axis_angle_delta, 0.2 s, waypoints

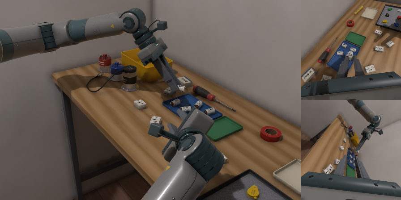R 599 309 936, -16 94 -30, 53 33 78, 33. L 594 566 909, 57 -18 -80, -27 -96 2, 20. Camera 584 -402 1392, -7 87 -49, 100 8 1

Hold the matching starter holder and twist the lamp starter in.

right position: 0.7 3.8 0.1; rotation: -0.26 -0.97 0.00 3.1
left position: -1.1 -3.0 1.0; rotation: -0.04 -0.08 -1.00 12.1; gripper: 0.0
